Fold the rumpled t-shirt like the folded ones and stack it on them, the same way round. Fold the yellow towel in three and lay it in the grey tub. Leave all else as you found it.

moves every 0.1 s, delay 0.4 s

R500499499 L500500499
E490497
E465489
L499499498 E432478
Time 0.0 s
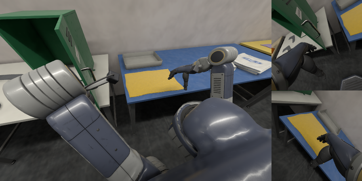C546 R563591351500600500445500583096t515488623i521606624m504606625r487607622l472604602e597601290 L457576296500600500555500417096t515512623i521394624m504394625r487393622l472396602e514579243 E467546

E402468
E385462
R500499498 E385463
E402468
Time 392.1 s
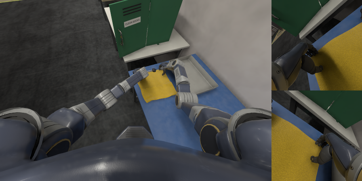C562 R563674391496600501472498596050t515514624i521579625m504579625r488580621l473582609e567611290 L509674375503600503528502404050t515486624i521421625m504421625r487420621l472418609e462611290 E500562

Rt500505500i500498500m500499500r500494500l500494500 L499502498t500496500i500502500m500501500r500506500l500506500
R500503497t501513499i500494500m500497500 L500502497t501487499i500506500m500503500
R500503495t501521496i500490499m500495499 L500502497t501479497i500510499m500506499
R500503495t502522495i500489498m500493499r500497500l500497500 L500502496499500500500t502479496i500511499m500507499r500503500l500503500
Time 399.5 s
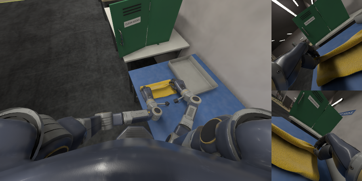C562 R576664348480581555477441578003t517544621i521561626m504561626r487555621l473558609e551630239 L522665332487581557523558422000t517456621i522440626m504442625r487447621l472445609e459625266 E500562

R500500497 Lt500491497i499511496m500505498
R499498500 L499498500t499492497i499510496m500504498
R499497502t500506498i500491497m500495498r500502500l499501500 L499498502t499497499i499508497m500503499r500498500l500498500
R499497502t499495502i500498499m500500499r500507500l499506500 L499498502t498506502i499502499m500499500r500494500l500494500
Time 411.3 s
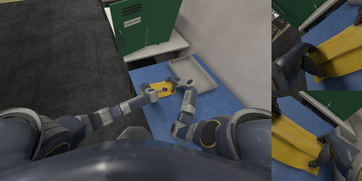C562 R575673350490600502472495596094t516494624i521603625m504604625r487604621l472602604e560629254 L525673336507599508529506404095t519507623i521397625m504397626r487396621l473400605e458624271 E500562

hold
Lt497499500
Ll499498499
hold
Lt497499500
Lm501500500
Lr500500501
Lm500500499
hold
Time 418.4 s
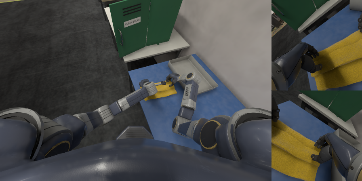C562 R572667354488599496471500596028t515525624i521568625m504567625r487567621l472590609e563627260 L524667342511599503528500404028t515476624i521433625m504433625r488433622l472430609e458622273 E500562

R499504500499500500500t501504499i500497499m500499500 L499504500t500495498i500503499m500502499
R499505499t501511497i500493498m500497499 L499505499t501489497i500507498m500503499e499499503
R499504499t500502500i500498500m500499500l500492500 L499506499t500499500i501500500m500499500
R499504499500500499500t500508498i500496499m500498499l500484500 L499505499499500499500t500503502i500498501m500499501
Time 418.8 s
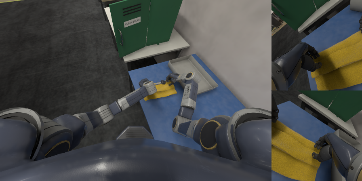C562 R572667355488599496471500596017t515530624i521562625m504562625r488562621l472590609e563627261 L523667343512599503528499404017t515470624i521438625m504438625r488437622l472436609e458622273 E500562

R499505499499500499500t499494502i500504501m500501501l500498500 L499505498t499505502
R499505499t500496501l499488500 L499505499
R500504499l500488500 L500505499t500501500
R500505499t500497501m500501500l501484499 L500505499
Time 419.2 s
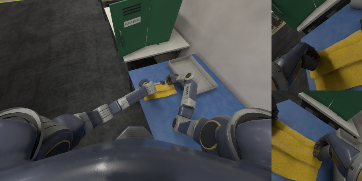C562 R572669355488599495471501596008t516536623i521558625m504560625r488562621l472584610e563627261 L523670343512599502528499404009t515464623i521441625m504439625r488437622l472436609e457622274 E500562

R499505499499500500500 L499505499499500500500m500499500
R499503499t499497501 L499504499t500502500
Rr500501500 Li500499500r499500500
Rt499496500
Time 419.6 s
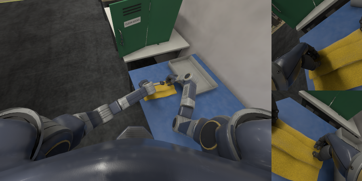C562 R572671355489599494471502596012t515534624i521561625m504561625r487562621l472569610e563627261 L524672343512599501528498404013t515467624i521439625m504439625r488437622l472436609e457622274 E500562

hold
Rt499495501m500502501
Lt500502501
R500502498t499492501i501504500m500505501r500504501l500503500 L499504498t500505501i501496500m500495501r500497500l500497500
R500503497m500506501r500505501 L500504496t500506501i501495500
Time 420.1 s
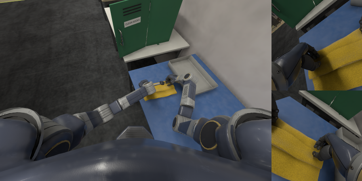C562 R572672355489599494471503596013t515533624i521561625m504561625r488562621l473564609e564627262 L524672343513599501528497404014t515468624i521439625m504439625r487438621l472436609e458622274 E500562

R501503496t500488501i501507500m500509501r500507501l500505500 L501504495t500509501i501492501m500491501r500493500l500495500
R502503495501501500500t500488501i500507500m500509501r500507500 L501505495t500511501i500492501m500492501
R502504495t500485501i500506500m500511501r500509500l500505500 L501505494500500500500t500514501i500492500m500490501r500493501l500496500
R501504495t500486501m500510501r500508500 L501505494t500515501i500492500m500490501r501493501l500496500
R501503495t500483501i500504501m500511501r500510500l500505500 L501505494500500501500t500516501i500492500m500489501r501492501l500495500
R501503495t500484501m500510501l500504500 L500505495t500516501i500493500m499489501r500492500l500496500
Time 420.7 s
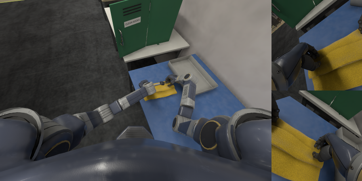C562 R573672355489599495472502596023t515529624i522567625m504566625r488567622l473569609e563627261 L524672343513599501528497404019t515468624i522433625m504435624r487433621l472431609e458622274 E500562

R501503495t499482500i500504500m499511500r499509500l500505500 L500505495500500500500t500519501i499492500m499487501r500491500l500494500
R501503495m499510500l500504500 L501505494t500519500m499488501r500492500
R501503495t499484500i499506500m499511501r499508500l500505500 L501505494t500520500i499492500m500488501r500491500l500494500
R502503495i499506500m500507501 L501505495t500519500m500490501
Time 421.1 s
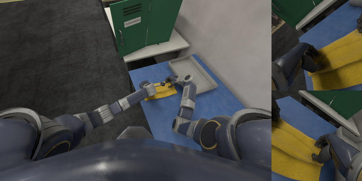C562 R573672354489599495472502596036t515522624i521572626m504573625r488575621l472573609e563627260 L525672341512599502528498404033t515475624i522426625m504428624r488427622l472427609e458622274 E500562

R502503495500500500500t499487500i500506500m500507501r500507500l500505500 L500505495t501518499i500493500m500488501r500491500l500495500
R501503495t499490499i500503500m500504500l500504500 L500505495t500514499r499493500
R501502495t498495500i500497500m500505500r500501500l500501500 L500505495t500510499i500497500m500492501r499498500l501500500
R502502495t498505500i500503500m500496500r500498500l500504500 L500505495t499498501i500501500m500499501l500497500
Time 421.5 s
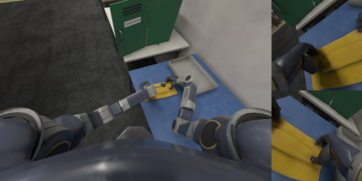C562 R574672352489599495472502596055t516511624i521577626m504584625r487583621l472579609e563628259 L525672340512599502528499404052t515486624i521419625m503420624r488419621l472420610e458623273 E500562

R502502496t498509501i500497500m500498500r500492501l500498500 L501505495t500498501i500503500m500501501r500502501l500498500
R502502496t498515500i500494499m501495499 L501505495t500490501i500507500m501503500r500506501l500502500
R502501496t498515499i500492499m500497499r500494500 L500505495t501489500i500508500m501504500r500506500
R502502496t498508500i500499500m500499500r500501500l500502500 L500505494t501494500i500503500m500501500r500502500l500501500
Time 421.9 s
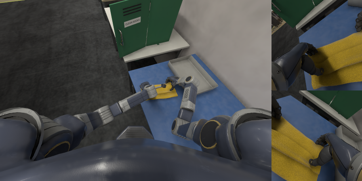C562 R574673351489599495472502596067t517503624i521579626m504590625r487587621l472583609e562628258 L526672339512599502528499404066t515495623i521414625m504415625r488414621l472417610e458623272 E500562

R501502496t498497500i500508501m500501501r500505500l500506500 L500505495t500503500i500495500m500496501r500496500l500494500
R501502497t498486501i500517501m500507501r500513500l501509499 L500505495t500511500i500488500m500490501r500489500l500489498
R501502496t497492500i500508500m500499500r500503500l500503500 L500505495t500507500i500495500m500496501r500495500l500495499
R501502495501500500500t497484499i500510499m500507499r500508500l500508498 L500505495500500501500t499515500i500489500m500489500r500488500l500492497
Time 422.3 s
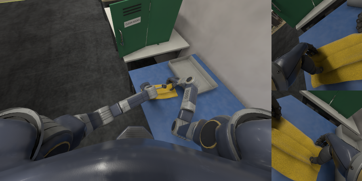C562 R575673350489599495472502596049t517515624i521574625m504585625r487580622l472581609e562628257 L526672338512599502528499404053t515487624i521420625m504418625r488419622l472419610e458623272 E500562

R501503495i500504500m500503500r500503500l500504499 L500505494t499510499i500495500m500494500r499494500l501500500
R501502495t497481498i500510500m500510500r500510500l500509497 L500505494t499519498i500487499m500485500r499485499l500495498
R502502495t496488498i500503500m500503500r500503500l500502499 L500505494t499514498i500494499m500490500r499492499l500499500
R502502496t496484497i500507500m500508500r500508500l500506497 L500504495t499517498i500489499m500484500r499486499l500493497
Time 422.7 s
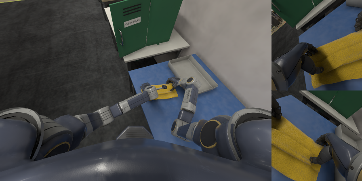C562 R575672348489599495472502596063t517509625i521587626m504588625r487588622l472589609e561628256 L527672336512599503528499404063t516490625i521412625m504413625r488413622l472410608e458623272 E500562

R502502496m500505500r500505500 L500504496t500504500m499489500r499491499l500495498
R502502496t495486496i500506500m500507500r500507499l500507497 L499504497t500502500i500491497m499486499r499489499l500494497
R501501495t495491496i500503500l499506497 L498504497499499500500t501500501m499489499r499492498l499494497
R501501495t495492496i500505499m500506500r500505500l499506497 L498503497t501502500i500494498m499488499r499492499l499495497
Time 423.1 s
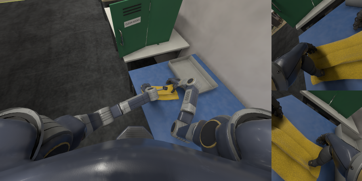C562 R576673347489599495472501596085t517495624i521595626m504595625r487596622l473595607e561629255 L528673334512599503528500404090t515507623i521401625m504403625r488401621l472405607e458623271 E500562

R501501496t496497498m500504500 L498503497t501503499m498491499
Rt498501500 L498503498i500496498r499498500l500498499
Rt498504502 Lt500499500i500503501m498497499r499502501
Rt499506503 Li500505502m498499500r500503501
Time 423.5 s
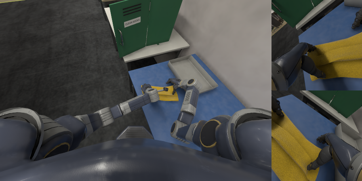C562 R576673345489599495473502596096t514482620i521603625m504604625r487604621l472602603e560629254 L528673333512599504528500404096t515512623i521392623m505391625r487388620l472397603e458624271 E500562

Rt499509503 Li500505502m498500500r500505501
Rt499510503 Li500504502m498501501r500506501
Rt499510503 Lm497502501r500506501
Li500503501m497502501r500505502
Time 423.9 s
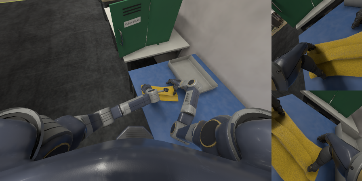C562 R576673345489599495473502596096t514483620i521606624m504606625r487606622l472604602e560629254 L528673333511599504528500404096t516513623i521390622m505388624r487386620l472396602e458624270 E500562

Rt500508502 Lm497503501r500505502
L498503498
Lm498504500r500505501
Rt500504501
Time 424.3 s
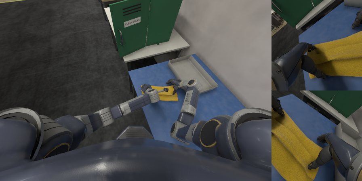C562 R577673345489599495473502596096t515489623i521606624m504606625r487606622l472604602e560629254 L528673333511599504528501404096t515512623i521394624m504389625r487391620l472395602e458624270 E500562

R499501499t499503500 Lm498504500
Rt499502500 Lm499503501
Rt499501500 Lm499503501
R499501500
Lm499504501
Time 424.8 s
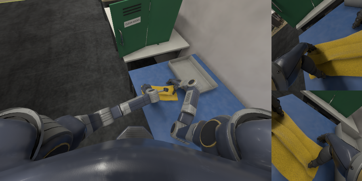C562 R577673345489599495472502596096t515491623i521606624m504606625r487606622l472604602e560629254 L528673333511599504528501404096t515512623i521395624m503393624r487394622l472395602e459624270 E500562

Li500501500r500502501
Li500502500r500501501
Li500503500m499504501
Rt500502500 Li500503501m500504502
Li500504501r500501500
Li500505502
Li500505501
Li500505501
Li500505501r500501500
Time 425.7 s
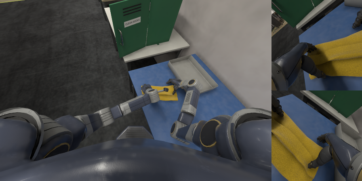C562 R577673345489599495472502596096t515490623i521606624m504606625r487606622l472604602e560629254 L528673333511599504528501404096t515512623i521398625m504394625r487394622l472395602e459624270 E500562

Lr500500499
Li500504501r500499500
Lm500503500
hold
Li500503501
Rt499502500 Lm499502500
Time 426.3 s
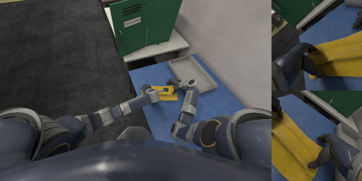C562 R577673345489599495472502596096t516490623i521606624m504606625r487606622l472604602e560629254 L528673333511599504528501404096t515512623i521404626m504394626r488393622l472395602e459624270 E500562

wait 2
Li500501500
Rt499502501
Li500501500m499501501
Li500500499r499500500
Li500499500
hold
Rt499502500 Li500501500
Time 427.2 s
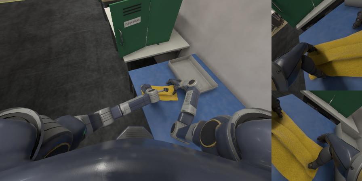C562 R577673345489599495472502596096t515490623i521606624m504606625r487606622l472604602e560629254 L528673333511599504528501404096t515512623i521404627m504394625r488393622l472395602e459624270 E500562

Li500501500r500501500
hold
hold
hold
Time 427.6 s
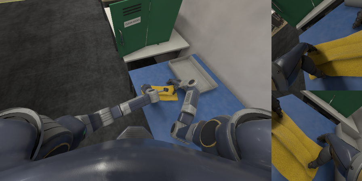C562 R577673345489599495472502596096t515491623i521606624m504606625r487606622l472604602e560629254 L528673333511599504528501404096t515512623i521403626m504394625r487393622l472395602e459624270 E500562

hold
hold
Li500501500
Li500502500
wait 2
Li500502501
Li500503501
hold
Lm500501500
hold
Rt500502501
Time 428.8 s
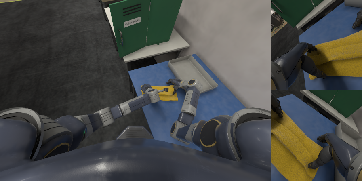C562 R577673345489599495472502596096t515490623i521606624m504606625r487606622l472604602e560629254 L528673333511599504528501404096t515512623i521404626m504394625r487393621l472395602e459624270 E500562

Lr500501501
hold
hold
Lm500500501
hold
Lm499500501
Li499502500r500501500
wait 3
Li500502501r500501500
hold
Li500503501
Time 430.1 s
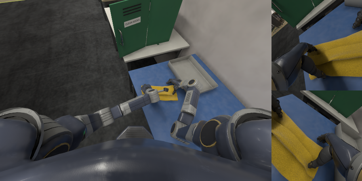C562 R577673345489599495472502596096t516491623i521606624m504606625r487606622l472604602e560629254 L528673333511599504528501404096t515512623i520404626m504394626r487393622l472395602e459624270 E500562

Li500502500
R499500499t499503500i500499500m500499500 L499503498t500499500i500503500m500501500r500502500l500501501
R499497499 L499500498i500502501
R499494499i500498501m500498500r501498500l500499501 L499496498t500498501i500503501m500502500r500504500
R499491499 L499493499m500503500
R499490499t499502501i500498501m500498500r500498500l500498501 L499491499i500503500m500504500r500504500l500501501
R499490499t500500501 L499490499i500497500r500501500
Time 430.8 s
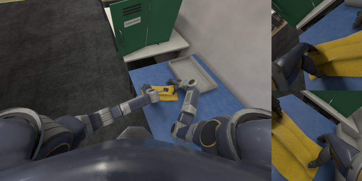C562 R577672345489599495472502596096t515492623i521605624m504605625r487606622l472604602e560629254 L528672333511599504528501404096t516511623i521404627m504394625r488394621l472397603e459624270 E500562

R499491500t500500501i500496500m500496500r500496500l500498501 L498491500t500496501i501494499m500503500r500502500l500502501
R499493500500501500500i500497500 L497494503500502500500t500492502i500496499m500501500r500505500l500505503
R498496500500502500500t500503500i500497500m500496500r500497500 L496496506499504500500t500495501i500499499m500504500r500504500l500503501
R497498501500503500500t500505501m501500500r500497500l501497502 L496498507499505500500t500496501i500498500m500501500r500504500l500503501
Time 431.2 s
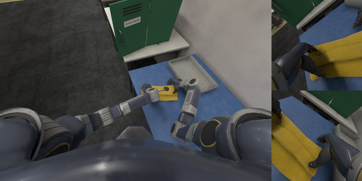C562 R577669344489599496472501596094t514494624i521603625m504603625r487604622l472602604e560629253 L528669332511599503529499404092t515510624i520407627m504398625r488398621l472398604e458623270 E500562

R498498501500504499500t501511501i500496501m500499500r500495500l501495502 L496498507499505500500t500491501i500502500m500503500r500503500
R499497500499503499500t500501500i500499500l500498501 L496498507499504500500t499499499i500502499m500504500l500501501
R498497500499503500500t500505501i500497501m500498500r500496500l500497502 L497497507500504500500i500502499m500505500r500504500l500503502
R498497501500503499500t500500499i500498499m500496500r500497500l500497502 L496498507500504500500t500502499i500501499m500505500
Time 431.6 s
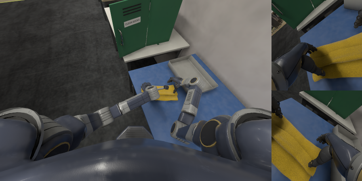C562 R576667345489599496475501597088t515496624i521599625m504600625r488600622l472600605e560629254 L527667335511599501524498403087t516504625i521402626m504401625r488402621l472403606e457623271 E500562

R498498501500503499500i500497499m500490500r500496500l500494503 L496498507499504500500t500498500i500504500m500505500r500505500
R498497500500504500500i500498499m500495500r500496500l500496502 L496498507499504500500t500496500i500505500m500505500l500503501
R498497500500503499500t500503500i500495500m500495500r500496500l500496501 L495498507499504500500i500505500m500505500r500505500l500504501
R498498500499503499500t500505500i500494500m500495500r500496500l500497501 L496498507499505500500t500497500i500504500m500504500
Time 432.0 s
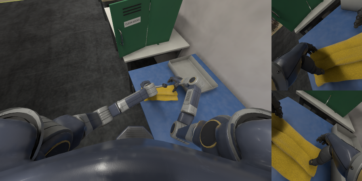C562 R576666346490599495480503598080t515502625i521596626m504598625r488594622l472596607e560629253 L525666338511599499517497402081t515502625i521405625m504406625r488407621l472406607e456623272 E500562

R499498500499503500500t500505500i500494500r500496500l500495501 L496498507500505500500t500497500i500505500m500505500r500505500l500505501
R499497501500503500500t500504500i500494500m500495500r500495500 L496498507500504501500t500497500i500505500m500504500
R498497501500504499500t500504500i500494500m500495500r500495500l500495500 L497497507499504501500t500492500i500505500m500505500r500505500l500506500
R498498500499503499500t500504500i500494500m500495500r500495500 L496497507499504500500t500492500i500505500m500504500
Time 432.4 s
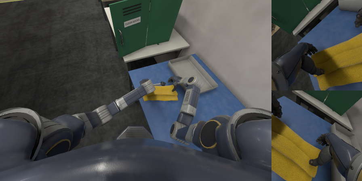C562 R576665346490599495484503599073t515503624i521592625m504591625r488590622l472590609e559629253 L524666341511599497511495401072t515498625i521410625m504411625r488411621l472410609e455623273 E500562

R498498500500503499500t500504500i500495500m500495500r500495500l500497500 L496498506499504500500i500505500m500505500r500505500l500505500
R498497501500503500500t500504500i500495500m500495500r500495500l500497500 L496498507499505500500i500505500m500504500
R499497500500503500500t500504500i500497500 L496498506499504500500t500497500
Rt500502500i500499500m500499500 L497498503500502500500t500499500i500501500m500501500
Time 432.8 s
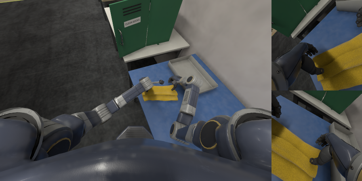C562 R575664347491599495490504599061t515509624i521584625m504584625r488584622l472584610e559629253 L523665345509599495505494400061t515492625i521416625m504417625r488417621l472416609e455622275 E500562

Rt500508500i500496500m500498500 L499499500t500493499i500504499m500503499
Rt500502500i500499500m500499500 Lt500498500i500501500m500501500
Rt500507499i500496500m500497499 Lt500493499i500504500m500502500
R499500499t500498500i500501500m500500499 L499500499t500501500i500499500m500499500r500501500
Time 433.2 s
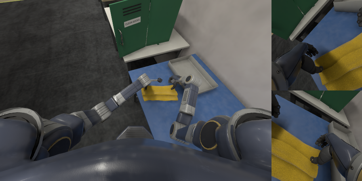C562 R575664347491599495494504600051t515513624i521579625m504579625r488579622l472581609e559629253 L521664348509599493499493400051t515487625i521421625m504421625r488420621l472419609e454621276 E500562

R499503499m500501500 L500503499
R499506499499500500500t500497500m500501500 L500506498
R499507500 L501507498e498500501
R499506500m500499500r500499500l500499500 L501506498501499499500t500499500r500501500l500501500e498500501
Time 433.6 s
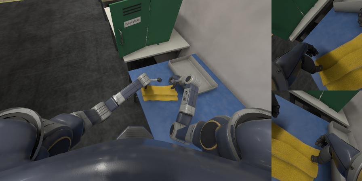C562 R575664347491599495494504600043t515519624i521576625m504577625r488579622l472581609e559629253 L521664348509599493498493400043t515482624i521424625m504423625r488421621l472419609e454621276 E500562

R499507499 L501506499t500499500m500501500
R499507499t500501500m500501500 L501507498m499500500
R499507499t500506500i500497500m500499500 L501506498t500494499i500502500m500501500
R499507499t500501500i501500500m500500501r500499500l500499500 L501506498501500499500t500499500i500500501m500500501r500501500
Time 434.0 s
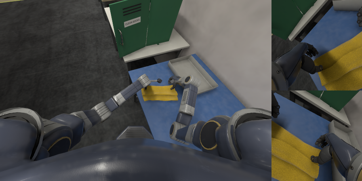C562 R575667347491599494494505600047t515516624i521577625m504578625r488579622l472580609e559629253 L522667347509599494499494400047t515484624i521423625m504422625r488421621l472420609e453621276 E500562

R499506499t500507500i500496500m500498500 L500506498t500495500i500502500m500501500
R499506499t500499500i500499500m500501500 L500506498t500501500i501500500l501501500
R499507500t500498500i500501500m500499500 L501506498t500502500
R499506500500500501500i500502500 L501506498
